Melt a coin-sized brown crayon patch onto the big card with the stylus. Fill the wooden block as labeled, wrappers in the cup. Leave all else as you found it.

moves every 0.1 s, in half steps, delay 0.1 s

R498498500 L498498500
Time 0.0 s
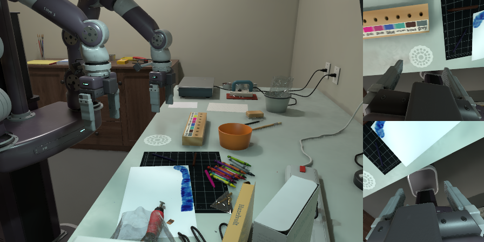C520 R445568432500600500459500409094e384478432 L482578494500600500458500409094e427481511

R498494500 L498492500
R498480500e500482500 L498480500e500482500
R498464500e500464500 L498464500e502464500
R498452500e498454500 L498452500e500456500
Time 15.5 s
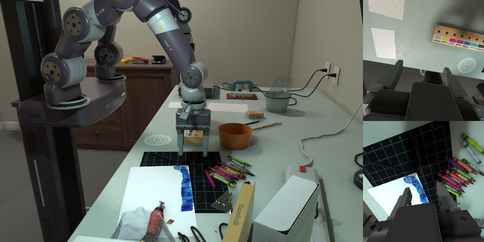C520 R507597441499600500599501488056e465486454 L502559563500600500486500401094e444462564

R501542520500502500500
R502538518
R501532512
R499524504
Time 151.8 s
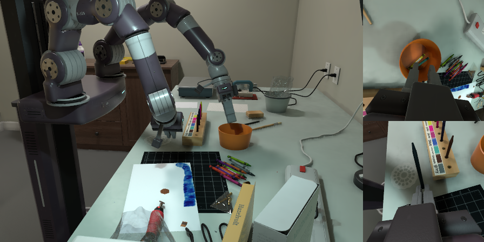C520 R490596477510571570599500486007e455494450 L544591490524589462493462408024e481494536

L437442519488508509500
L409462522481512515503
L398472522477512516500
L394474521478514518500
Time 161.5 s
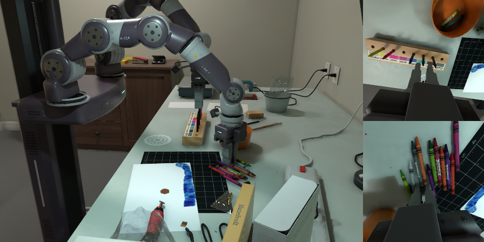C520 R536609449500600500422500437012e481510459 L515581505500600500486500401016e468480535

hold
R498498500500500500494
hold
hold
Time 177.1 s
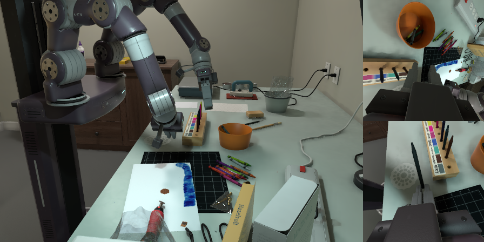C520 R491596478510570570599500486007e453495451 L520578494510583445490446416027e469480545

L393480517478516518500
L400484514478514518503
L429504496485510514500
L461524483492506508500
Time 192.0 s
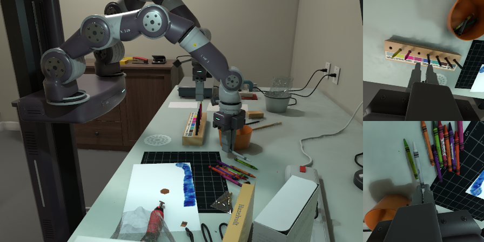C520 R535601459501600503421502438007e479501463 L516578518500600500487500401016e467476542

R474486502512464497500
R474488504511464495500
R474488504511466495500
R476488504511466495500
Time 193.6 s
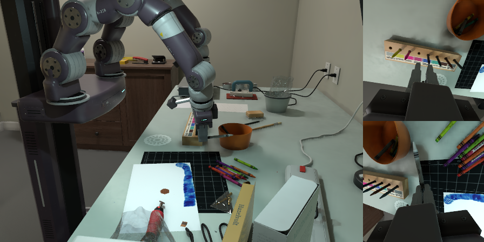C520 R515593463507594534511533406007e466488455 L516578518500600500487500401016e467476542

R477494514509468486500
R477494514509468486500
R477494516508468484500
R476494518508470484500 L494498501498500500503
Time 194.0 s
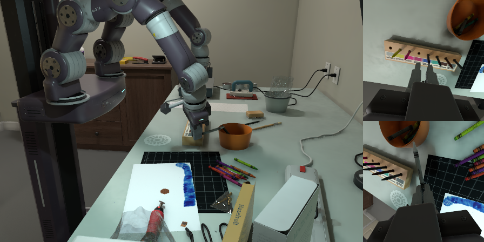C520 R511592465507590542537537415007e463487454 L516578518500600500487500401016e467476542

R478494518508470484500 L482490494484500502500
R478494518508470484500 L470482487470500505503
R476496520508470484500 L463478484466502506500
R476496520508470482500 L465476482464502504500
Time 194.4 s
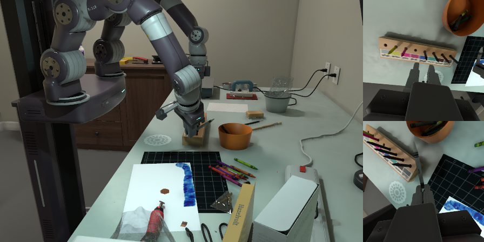C520 R505591469508586550563535430007e460486453 L512576516498599486487486402022e464472546

R476496522510470481500 L463476482462500505500
R476496522510472481500 L463474482462500505505
R478498522507472480500 L465474482463500507500
R478498522507472478500 L465474484463500507503
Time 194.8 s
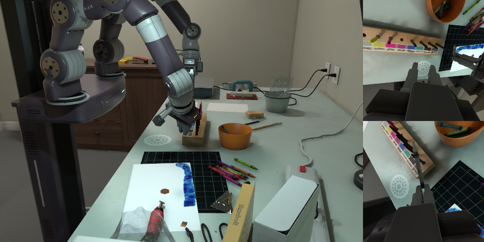C520 R500591474508581558581528449007e458487453 L505570512495592461487460409027e459469552

R478496522509474477500 L463472482462500505500
R476496522509474477500 L462472480462500505500
R476496522509474477500 L466480479466500504500
R476498522509474477500 L472494478472500505500
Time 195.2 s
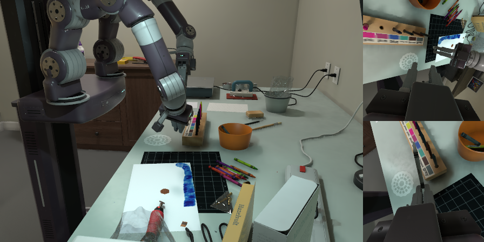C520 R496590479509576564593516468007e456487453 L497565508492578438489437423030e456469556

R478498522508474475500 L481514474482500504500
R480498519507478476500 L490528474492500502503
R486496512505486486500 L494520483
L497506495
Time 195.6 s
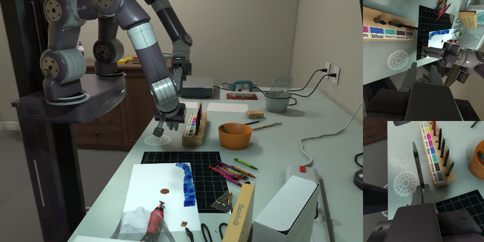C520 R492590483510571569599502484007e455488454 L494568503490571430491429430033e459471555

hold
hold
hold
R498498500500500498500
hold
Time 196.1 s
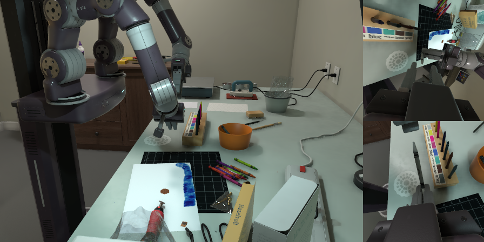C520 R492590483509571570599500486007e455489453 L494569502490571430491429430033e460472554

hold
hold
L497516486500500500494
L495532470500500500489
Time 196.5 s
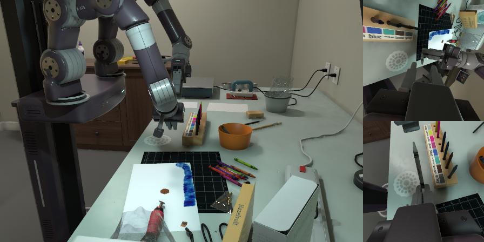C520 R491590483510571570599500486007e454488453 L494570502491571430491429430033e460473553

L494538465
L494536468
L495522481
hold
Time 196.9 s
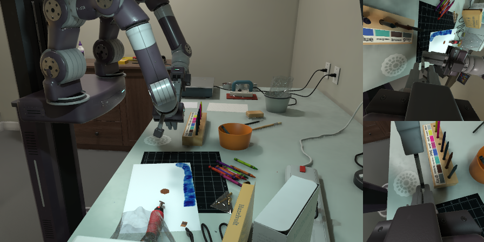C520 R492590483510571570599500486007e454488454 L493577496490571430491430430022e464477549

L498498500498500499500
L499498502500500498485
hold
L498500500500500500500
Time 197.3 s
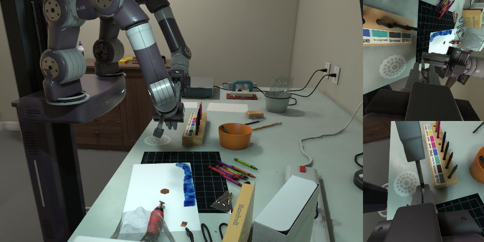C520 R491590483510571570599500486007e454488453 L493578495491571430490429430008e464478549

hold
L498498500
L499494504500500500497
L500490508500500500504
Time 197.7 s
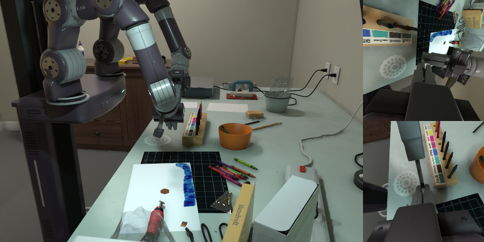C520 R491590483510571570599500486007e454488454 L493578495491571430491429430008e464478549

L498488511
R498500500 L499488513
R499506494 L500482518
R497514486 L501476522
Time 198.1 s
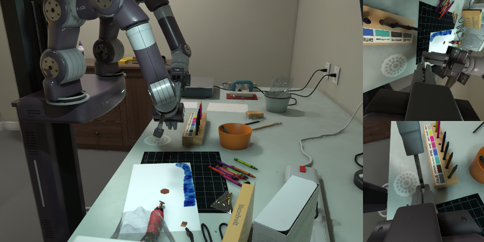C520 R491590483510571570599500486007e454489453 L493576497491571430491429430008e463476550

R496516484 L500474525
R496516484 L500474527
R496516482 L502472526
R496516484 L502474524
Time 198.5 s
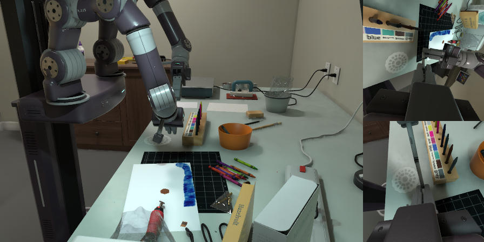C520 R491594479510570570599500486007e456492450 L494570503491571430491429430008e459472555

R498508490 L500480518
R498502499 L507488511502500500500
L537502493509496494500
L571514477516492488500
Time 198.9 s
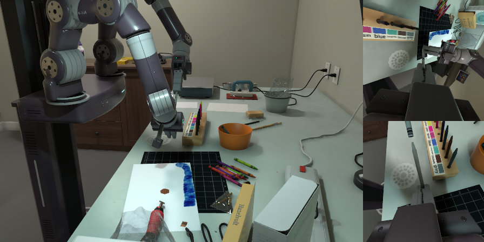C520 R491596477510570570599500486007e456493449 L495567506491571430491430430008e458471556

L588518471519488485500
L590520470519488485500
L590518470519488483500
L592518470519486483500
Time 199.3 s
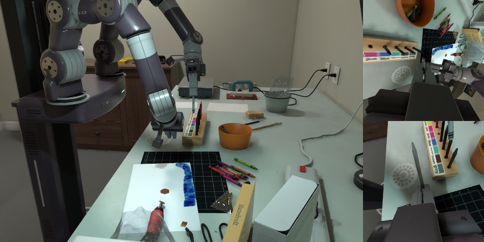C520 R491596477510571570599500486007e456493449 L515571499503581441490442419008e467476549

L590516470519486483500
L592516472521486483500
R498498500 L592516472521486483500
L584514474519488483500
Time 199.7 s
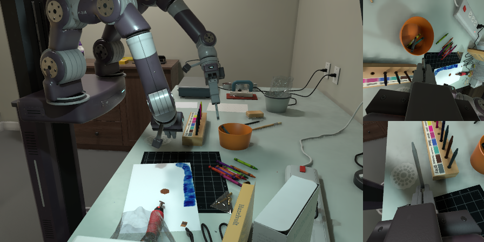C520 R491596477510571570599500486007e456493449 L535576493517588455492456411008e475483541

L552508484509492487500
L517500494502496493500
hold
hold
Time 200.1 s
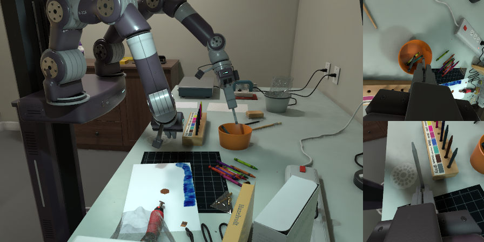C520 R491596477510571570599500486007e456493449 L544578490524589461494462408008e477486538

L500526500
L500552500
L500562500
L499554502500500500516
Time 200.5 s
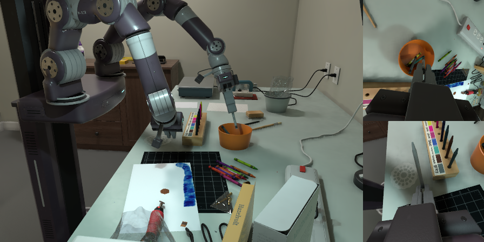C520 R491596477510571570599500486007e456493449 L544583490524589462494462408008e479489537

L497532503
hold
L498498500
L496492501
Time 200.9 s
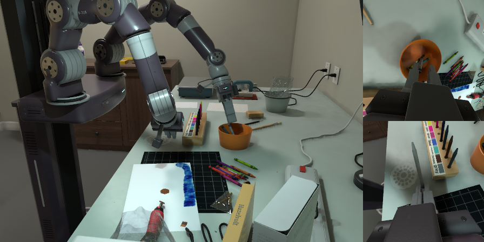C520 R491596477510571570599500486007e456493449 L544591490524589462494462408024e481494536

L485464508496502501500
L468438514493504504500
L436440517488508509500
L408460520480512513503
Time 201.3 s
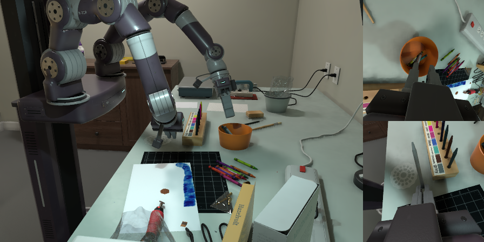C520 R491596477510571570599500486007e456493449 L539583491522588458493459409024e476485540

L396472521477514516500
L394474521478514518500
L395474523478514518500
L395474523478514518503
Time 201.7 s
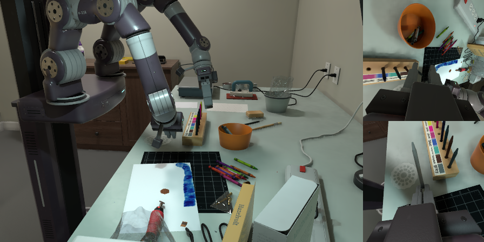C520 R491596477510570570599500486007e456493449 L520577495510583445490446416027e469479546

L394474521478514520500
L399480518478514518500
L430502500484510512500
L459522485492506508500
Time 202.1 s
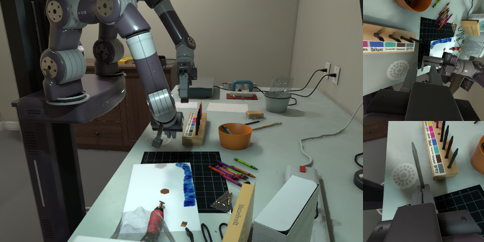C520 R491595477510571570599500486007e456493449 L499572500495573432490432427030e461474552

L480520486
L493506496
hold
hold
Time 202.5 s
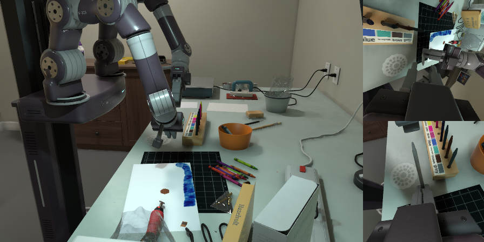C520 R491596477510571570599500486007e456493449 L494576497491571430491429430030e462477551

L497512486500500500496
L495528472500500500492
L494532466
L495530470
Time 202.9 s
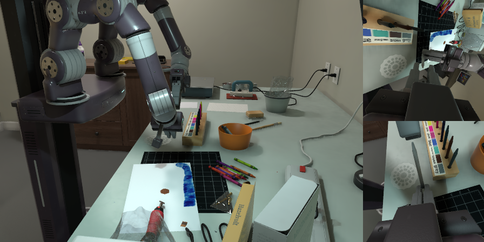C520 R491596477510571570599500486007e456493449 L493580493490571430491429430022e464480547

L496518482
hold
hold
L499498502500500500485
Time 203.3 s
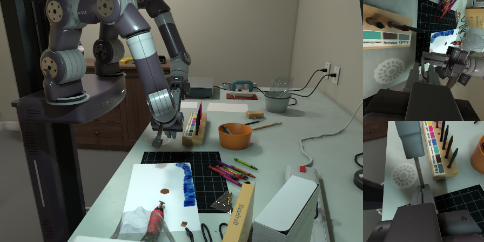C520 R491596477510571570599500486007e456493449 L492583490490571430491429430022e465482546

hold
hold
hold
R498498500500500500518
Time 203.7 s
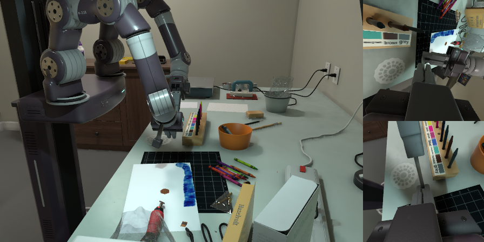C520 R491596477510571570599500486007e456493449 L492583490490571430491430430007e465482546

L498498500498500499497
hold
L499498502500500500500
R498498499500500500505 L499496504
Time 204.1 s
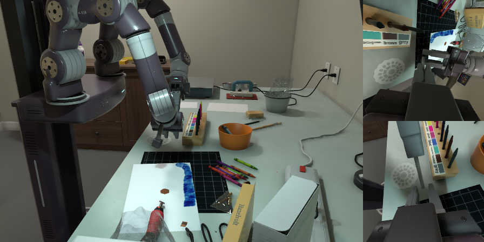C520 R491596477510571570599500486025e456493449 L492583490491571430490429430007e465482546

R498494484 L503486520504500499500
R496490468499504504500 L510476541508500498500
R502492467495512512500 L519484561518500498500
R510496473492518518504 L526496576530500497500
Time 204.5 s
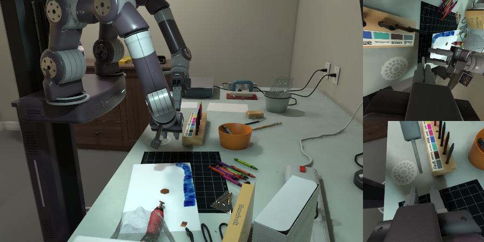C520 R490594473510571570599502484030e456493447 L494580496491573433490432427007e464479548

R514500480491524523500 L533502585536500496500
R515500484492526525500 L533504587538500495500
R515500484492526525500 L534504589540500495500
R514500482492528525503 L536502590542500494500
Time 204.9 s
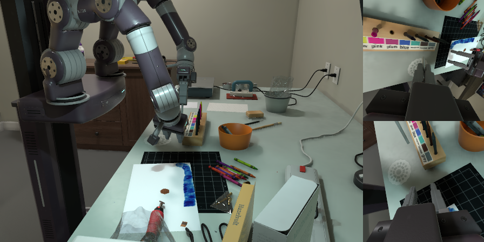C520 R494595468509577563592517466034e456491447 L501580514494588453488453413007e463474552

R514500482489528523500 L536500590542500494500
R513500485489528521500 L534500589540500495500
R513500485491528521500 L534500591540500495500
R515500484491530521504 L537498588540500495500
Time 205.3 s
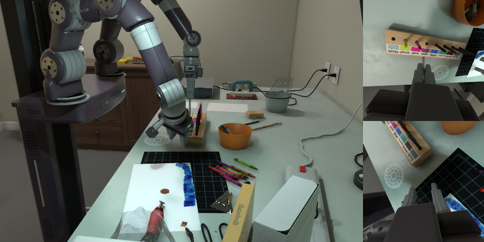C520 R497595464508583556579529446037e458489447 L509580533497598479486479403007e464472555

R517500484490530519500 L553498574532498494500
R515500484490530519500 L561498557522498497500
R515500484490530519500 L541498535514500497500
R514500482490530517503
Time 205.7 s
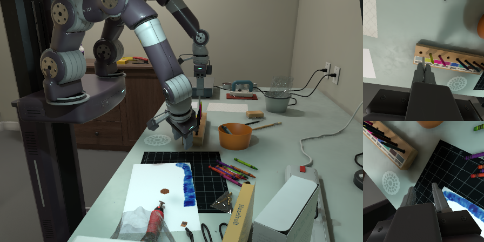C520 R501595460507587548559535428041e459489448 L520580547499600498487498401007e469474556

R512500483490530517500
R514498482490532517500
R515500484489532515500
R515500484489532515504
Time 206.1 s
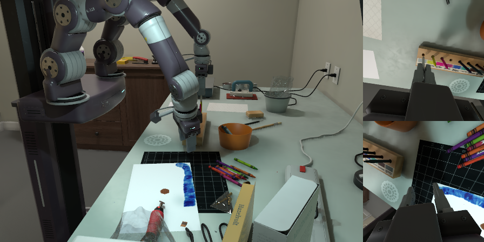C520 R504596456505592539533535412044e462488449 L520580547500600500486500401007e469475556

R514500482489534515500
R514500482489534513500
R514498482488532511500
R515498484488532511503
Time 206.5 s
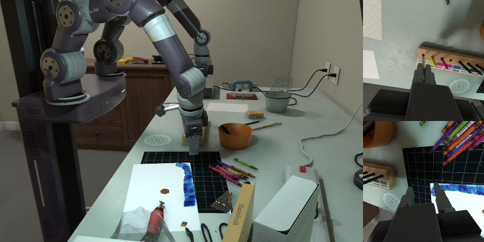C520 R507596453504595531509531405048e463488450 L520580547500600500486500401007e469475556

R515498484488534511500
R514500482488534511500
R514498482488534511500
R512500483488534509504
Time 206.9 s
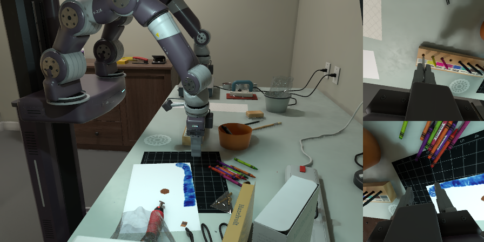C520 R511596449503597522482522404051e465488451 L520580547500600500486500401007e469475556

R514498482487534507500
R515498484489534507500
R515498484489536507500
R514500482487536505503
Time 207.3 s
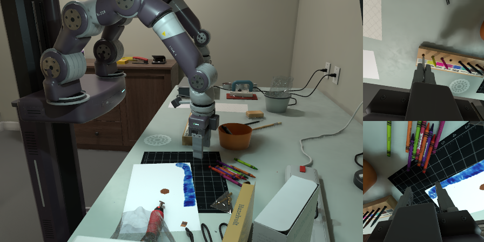C520 R514596445502599514457513411055e467489452 L520580547500600500486500401007e469475556

R514500482487534505500
R514498482488536503500
R514498482488536503500
R513498485488532503500
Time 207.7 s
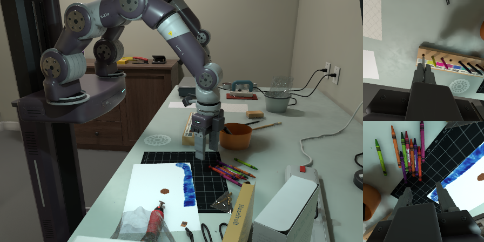C520 R518596441500600505434504425058e469491453 L521580547500600500486500401007e469475556

R508498490492520500500
R501498498496508499503
hold
hold
